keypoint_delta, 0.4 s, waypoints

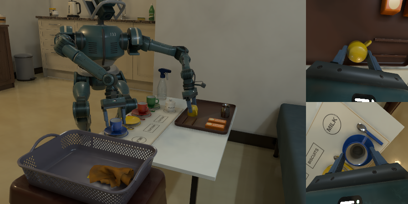R -162 488 1150, 16 94 -29, -88 0 -47, 74. L 253 503 1434, 22 97 -14, -53 0 -85, 57. Base. Camera 543, 1 31 95, 100 -4 0

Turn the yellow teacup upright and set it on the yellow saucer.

R494460505509495504508504507 L494458476481504514466509504 B500500500
